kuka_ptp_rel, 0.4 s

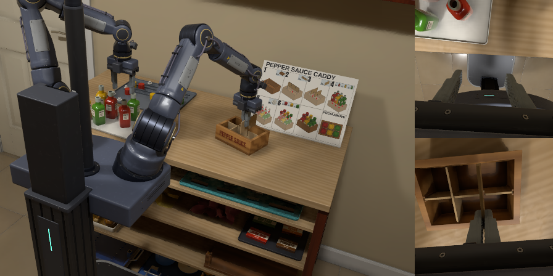R joints -15 50 -49 78 21 55 -12, 553 -345 111, 4 -2 -100, -31 -95 0, 3. L joints 7 16 46 116 -30 69 53, 333 91 242, 1 0 -100, -1 -100 0, 66. Torso joints 585. Base. Camera -991 -804 962, 80 32 -50, 41 -91 7

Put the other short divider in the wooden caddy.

R: PTP_REL {A1 -0.06, A2 0.10, A3 0.21, A4 0.84, A5 0.10, A6 -0.91, A7 -0.08}
R: GRIP(0.4)
